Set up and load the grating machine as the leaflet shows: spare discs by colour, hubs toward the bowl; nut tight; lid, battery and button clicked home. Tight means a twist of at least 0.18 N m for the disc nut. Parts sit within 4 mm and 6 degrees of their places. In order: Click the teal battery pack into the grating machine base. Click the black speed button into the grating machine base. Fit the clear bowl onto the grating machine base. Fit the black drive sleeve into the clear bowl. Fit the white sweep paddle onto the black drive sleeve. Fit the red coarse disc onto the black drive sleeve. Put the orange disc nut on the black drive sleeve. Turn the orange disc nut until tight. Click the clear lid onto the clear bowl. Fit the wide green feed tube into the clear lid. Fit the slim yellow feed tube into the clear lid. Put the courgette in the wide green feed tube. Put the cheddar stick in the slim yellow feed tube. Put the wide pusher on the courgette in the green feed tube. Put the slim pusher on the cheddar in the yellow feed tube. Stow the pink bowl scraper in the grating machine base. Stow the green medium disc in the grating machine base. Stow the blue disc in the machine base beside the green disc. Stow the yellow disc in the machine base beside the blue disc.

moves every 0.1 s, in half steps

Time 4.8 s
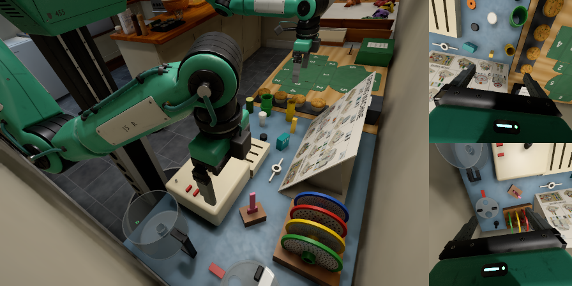C544 R493581309499600500554501584110e408560326 L566594430500600500554500584110e504538500

R496498500 L496498500
L494504494500494500500
L491514488500486500500
L486526477500476500500
L481534470500468500460
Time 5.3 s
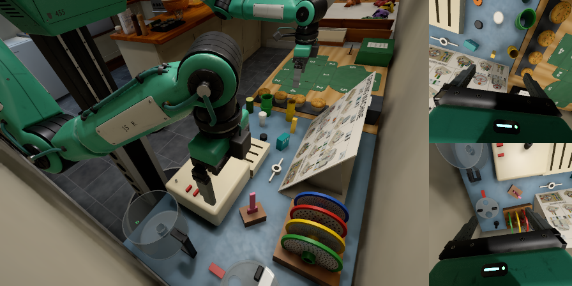C544 R493581310499600500554501584110e408560326 L564599427499600500542500591110e503540498

L479538466501464498460
R498498499 L478540467501464498460
L477540465500464500463
L477542465500462500500
L477542465500462500500
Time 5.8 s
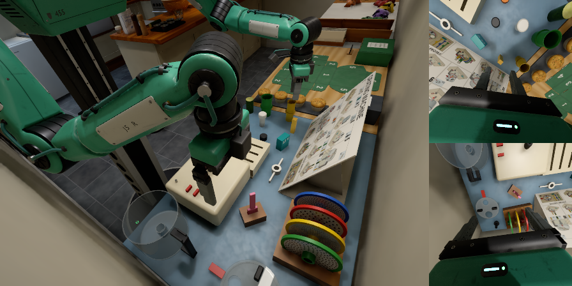C544 R493581309499600500554501584110e409560326 L559610418499600500509500600043e498548489

L479542466500462500500
L479540466501462498500
L479540466499462497500
L479542466498462499500
L479542466500464500500
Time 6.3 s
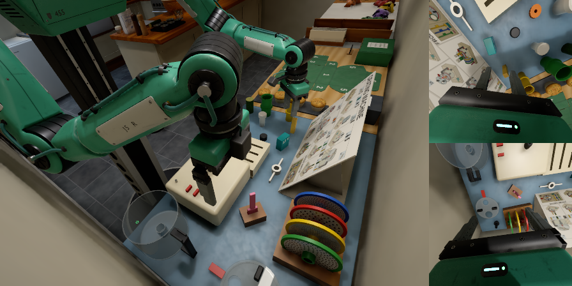C544 R493581309499600500554501584110e409560326 L554622409499600500475500597043e493555479

L477542465500464500500
L479540466501462498500
L479540469501464498500
L481536467498466499500
L484530473498472499500
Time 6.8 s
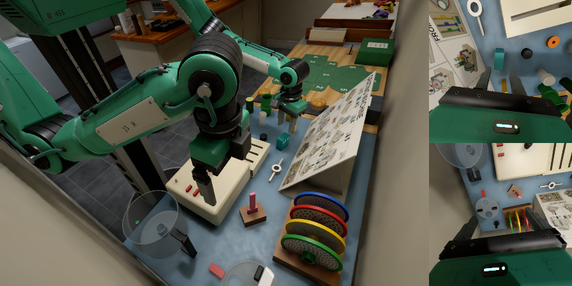C544 R493581309499600500554501584110e409560326 L549633400499600500445500584043e487560468

L488522481500480500500
L492512490501488498500
hold
hold
L499498502500500500500
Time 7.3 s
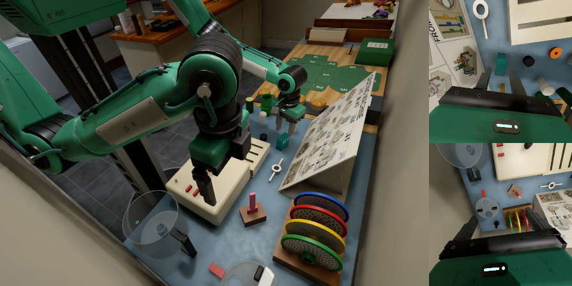C544 R493581309499600500554501584110e409560326 L548635398500600500439500579043e485561464

hold
hold
hold
L497496501
L497494501
hold
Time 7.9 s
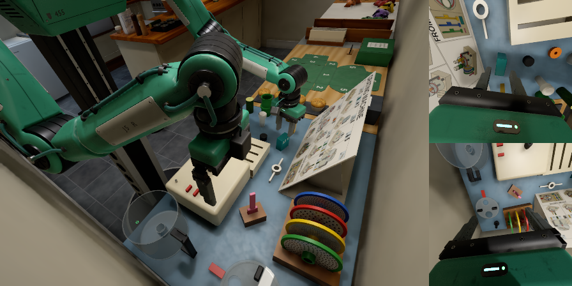C544 R493581309499600500554501584110e409560326 L548635398500600500439500579043e485561465

hold
L497502501
L497522501500498500500
L497544501500496500500
L497550501500496500500
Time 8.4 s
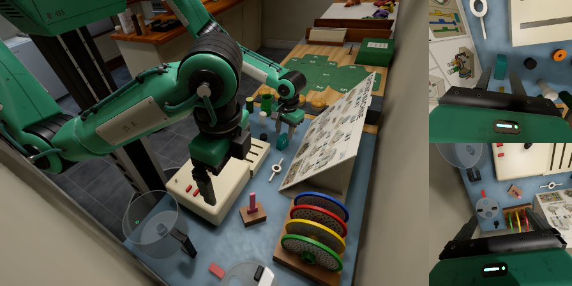C544 R493581309499600500554501584110e409560326 L548642398500600501437499578043e485561463

L497540501
L497522501
hold
hold
L497498501500500500460
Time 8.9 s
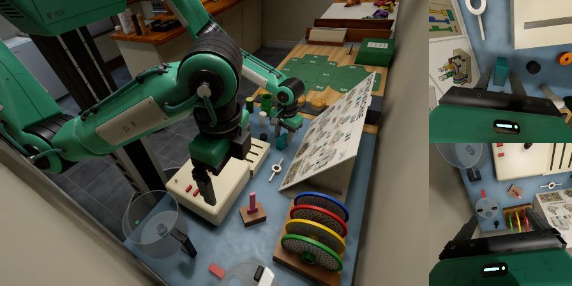C544 R493581309499600500554501584110e409560326 L547646398500600501437499578043e484562460

L497498501500500500460
L497498501500500500461
hold
L497494501
L493474500e504498512
L484448499498498499500e500500526
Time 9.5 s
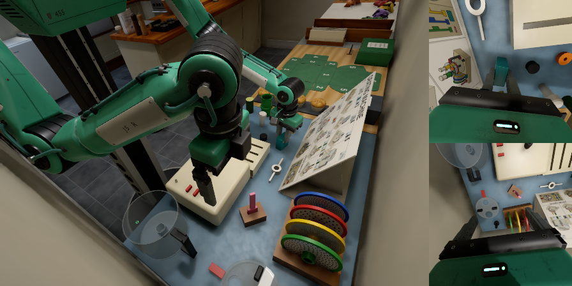C544 R493581309499600500554501584110e409560326 L547644398500600501437499578025e484562461

L465428500500496500500
L446420500500492500500
L426434499500490500500
L411456499500490500500
L399478496502488501500
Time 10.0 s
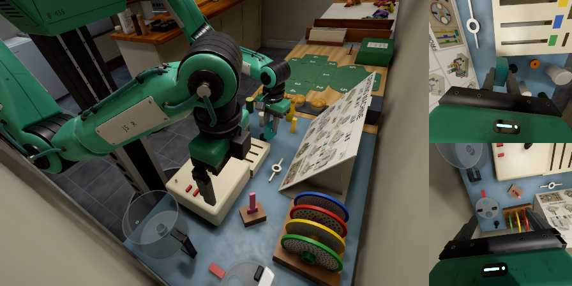C544 R493581309499600500554501584110e408560326 L532628398500600500432500573025e476565472

L392490497499486502500
L389498497500486500500
L389498497500486500500e436518519
L387498496500488500500
L389500497500488500500
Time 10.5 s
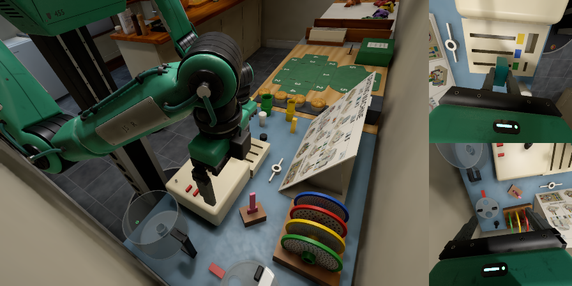C544 R493581309499600500554501584110e409560326 L504627397500600500423500564025e458571478

L396502497502486501500
L405502498502488501500
L427506500500492500500
L449508499499494502500e472502507
L475506499
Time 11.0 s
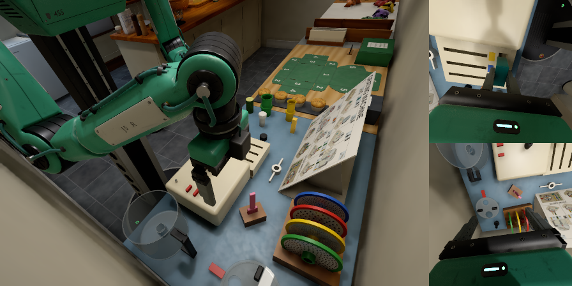C544 R493581309499600500554501584110e409560326 L482628396500600500418499557025e443573480

L493500500
hold
hold
L499512502
L501528503
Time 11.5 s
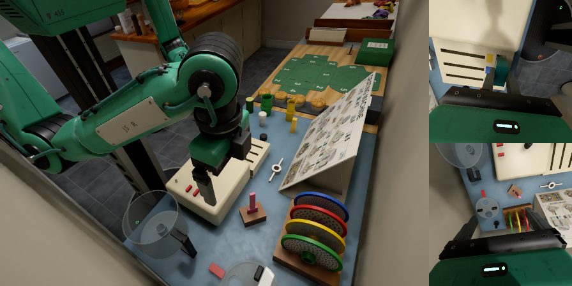C544 R493581309499600500554501584110e409560326 L481630396499600500418499557025e443573480

L501528503
L500518500
L500516500
L499516502
L499508502
